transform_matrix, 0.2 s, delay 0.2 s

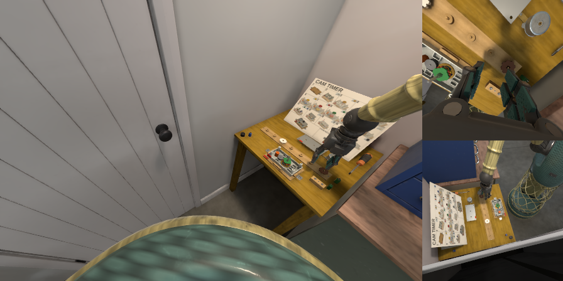R 597 -421 887, 0 0 -100, -44 -90 0, 47. Camera 129 13 1414, 69 12 -72, 17 -98 0
matrix: 0.896 -0.445 -0.003 0.597 -0.445 -0.896 0.001 -0.421 -0.003 0.001 -1.000 0.887; gripper: 0.047

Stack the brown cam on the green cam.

matrix: 0.671 -0.742 -0.002 0.595 -0.742 -0.671 -0.005 -0.461 0.002 0.004 -1.000 0.852
